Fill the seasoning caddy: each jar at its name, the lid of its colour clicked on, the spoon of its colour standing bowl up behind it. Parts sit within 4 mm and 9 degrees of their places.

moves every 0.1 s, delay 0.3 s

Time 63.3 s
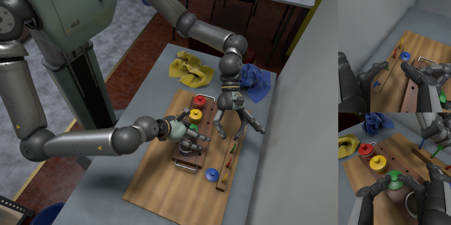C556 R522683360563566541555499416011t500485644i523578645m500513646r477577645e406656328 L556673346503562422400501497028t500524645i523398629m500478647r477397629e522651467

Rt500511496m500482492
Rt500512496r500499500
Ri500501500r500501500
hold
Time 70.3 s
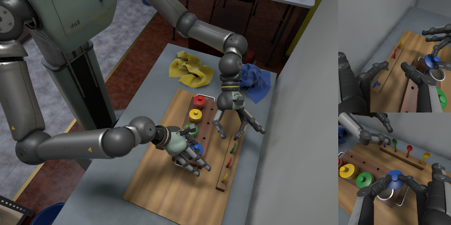C556 R521676341569570518527498404011t500485644i523583643m500514646r477585642e402654325 L555673347503562422400501497028t500524645i523398629m500478647r477397629e521651467

R497505503t500510496m500483493r500496502
R499503501r500496502
R499501501
hold
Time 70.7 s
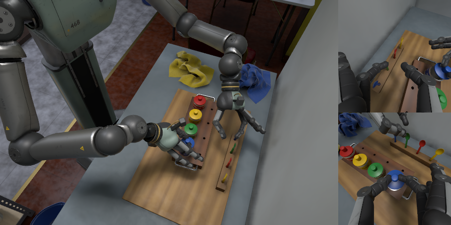C556 R517678344568570521532498405011t500485644i523581644m500514646r477582644e399655325 L555673347503562422400501497028t500524645i523398629m500478647r477397629e521651467

hold
hold
R499503501
R498506502
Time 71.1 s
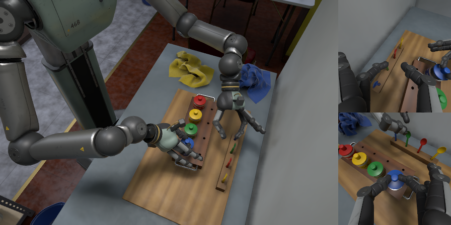C556 R517679344568570522532498405012t500485645i523579645m500514646r477579645e399655325 L555673346503562422400501497028t500524645i523398629m500478647r477397629e521651467

R497508502
R498507501
R499505500
R499503501
R499501501
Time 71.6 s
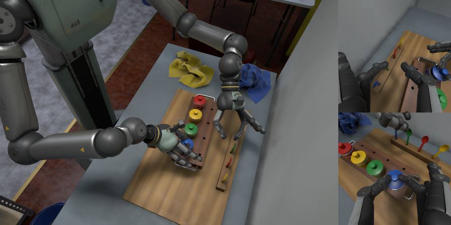C556 R517682344568570522532498405012t500485645i523579645m500514646r477579645e397656327 L555673347503562422400501497028t500524645i523398629m500478647r477397629e521651467

hold
hold
R499504501
R498509500
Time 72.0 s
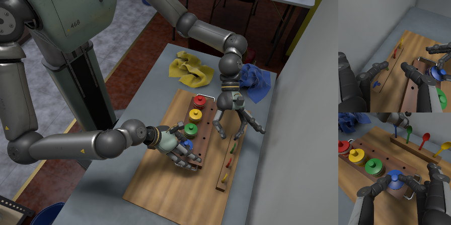C556 R517683344568570522532498405012t500485645i523579645m500514646r477579645e397657327 L555673347503562422400501497028t500524645i523398629m500478647r477397629e521651467

R496514500t500513495i500500499m500481492
R495519500t500515493m500478489
R495523500t500518492m500474487
R494526499t500520491i500499500m500470484
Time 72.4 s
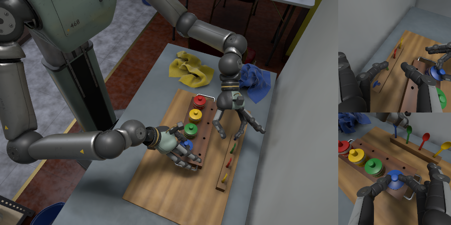C556 R517683344569569522532498405012t500485644i523579645m500514646r477579645e396657327 L555672347503562422400501497028t500524645i523398629m500478647r477397629e521651467

R494527499t500522490m500467482
Rt500524488m500464479
hold
hold
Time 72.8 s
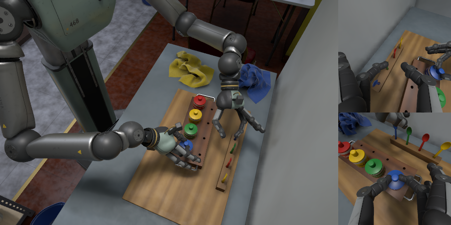C556 R517683344571567522531498405012t500486644i523578645m500515646r477579645e395658328 L555672347503562421400501497028t500524645i523398629m500478647r477397629e521651467

hold
R496521500
R497515500
R498507501
R499499501
R499494501
